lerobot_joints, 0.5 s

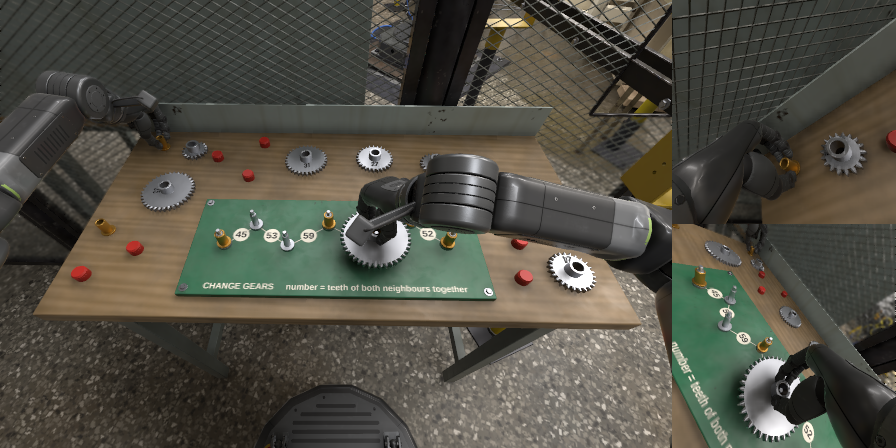R joints 69 39 -71 132 45 -87 60, 397 -68 53, 1 -1 -100, 91 41 0, 18, tips 16 30 124, 24 62 125, 5 64 126, -10 43 56, -22 41 51. L joints 71 44 -59 54 63 -50 9, 688 417 15, 9 0 -100, -100 -3 -9, 18, tips 15 -30 124, 24 -62 125, 6 -64 125, -10 -40 66, -21 -39 60. Torso joints 264. Base. Head 0 50. Camera 101 1 482, 59 0 -81, 0 -100 0
{"right_j1.pos": 69.1, "right_j2.pos": 39.5, "right_j3.pos": -70.7, "right_j4.pos": 131.9, "right_j5.pos": 44.6, "right_j6.pos": -86.7, "right_j7.pos": 59.7, "right_grip.pos": 19, "right_thumb_x.pos": 15.6, "right_thumb_y.pos": 29.9, "right_thumb_z.pos": 123.9, "right_index_x.pos": 23.7, "right_index_y.pos": 61.9, "right_index_z.pos": 125.2, "right_middle_x.pos": 5.3, "right_middle_y.pos": 64.2, "right_middle_z.pos": 125.6, "right_ring_x.pos": -9.9, "right_ring_y.pos": 43.2, "right_ring_z.pos": 55.9, "right_little_x.pos": -22.1, "right_little_y.pos": 41.5, "right_little_z.pos": 50.6, "left_j1.pos": 71.4, "left_j2.pos": 44.3, "left_j3.pos": -59.4, "left_j4.pos": 54.5, "left_j5.pos": 63.0, "left_j6.pos": -50.4, "left_j7.pos": 9.1, "left_grip.pos": 19, "left_thumb_x.pos": 15.1, "left_thumb_y.pos": -29.9, "left_thumb_z.pos": 123.9, "left_index_x.pos": 24.1, "left_index_y.pos": -62.1, "left_index_z.pos": 125.4, "left_middle_x.pos": 6.1, "left_middle_y.pos": -63.6, "left_middle_z.pos": 124.9, "left_ring_x.pos": -9.7, "left_ring_y.pos": -39.8, "left_ring_z.pos": 65.8, "left_little_x.pos": -21.1, "left_little_y.pos": -38.7, "left_little_z.pos": 60.0, "t1.pos": 264.5, "forward.pos": 0.0, "left.pos": 0.0, "turn_left.pos": 0.0, "pan.pos": -0.1, "tilt.pos": 50.4}

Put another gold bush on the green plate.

{"right_j1.pos": 68.0, "right_j2.pos": 39.7, "right_j3.pos": -71.4, "right_j4.pos": 131.7, "right_j5.pos": 43.1, "right_j6.pos": -85.9, "right_j7.pos": 59.6, "right_grip.pos": 4, "right_thumb_x.pos": 18.2, "right_thumb_y.pos": 63.2, "right_thumb_z.pos": 109.8, "right_index_x.pos": 20.8, "right_index_y.pos": 44.6, "right_index_z.pos": 118.5, "right_middle_x.pos": 5.1, "right_middle_y.pos": 44.7, "right_middle_z.pos": 115.7, "right_ring_x.pos": -10.1, "right_ring_y.pos": 42.6, "right_ring_z.pos": 55.7, "right_little_x.pos": -21.8, "right_little_y.pos": 41.5, "right_little_z.pos": 50.5, "left_j1.pos": 71.4, "left_j2.pos": 44.4, "left_j3.pos": -59.4, "left_j4.pos": 54.6, "left_j5.pos": 63.0, "left_j6.pos": -50.3, "left_j7.pos": 9.2, "left_grip.pos": 0, "left_thumb_x.pos": 16.2, "left_thumb_y.pos": -42.6, "left_thumb_z.pos": 121.1, "left_index_x.pos": 22.2, "left_index_y.pos": -53.5, "left_index_z.pos": 123.4, "left_middle_x.pos": 6.1, "left_middle_y.pos": -55.5, "left_middle_z.pos": 123.1, "left_ring_x.pos": -9.7, "left_ring_y.pos": -40.8, "left_ring_z.pos": 64.8, "left_little_x.pos": -21.1, "left_little_y.pos": -39.7, "left_little_z.pos": 59.0, "t1.pos": 264.7, "forward.pos": -0.1, "left.pos": 0.2, "turn_left.pos": 0.0, "pan.pos": -0.1, "tilt.pos": 50.3}
